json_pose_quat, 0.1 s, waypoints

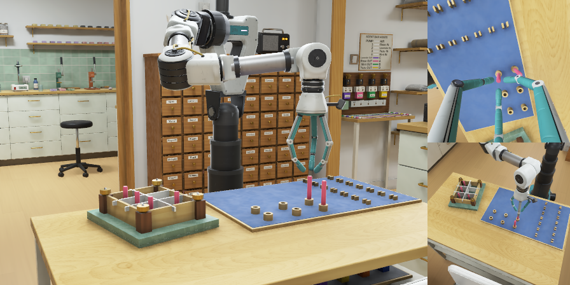R 594 -172 873, 0 0 -100, 55 -84 0, 25, tips 0 -19 200, 17 10 199, -16 9 199. Base. Camera 1464 -1134 1145, -80 58 -16, 59 81 0
{"arm": {"position": [0.594, -0.172, 0.873], "rotation": [0.001, 0.958, 0.286, 0.000], "gripper": 0.025, "thumb": [0.000, -0.019, 0.200], "index": [0.017, 0.010, 0.199], "middle": [-0.016, 0.009, 0.199]}, "base": [0.000, 0.000, 0.000]}

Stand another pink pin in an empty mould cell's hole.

{"arm": {"position": [0.594, -0.172, 0.872], "rotation": [0.001, 0.958, 0.286, 0.002]}, "base": [0.000, 0.001, 0.000]}
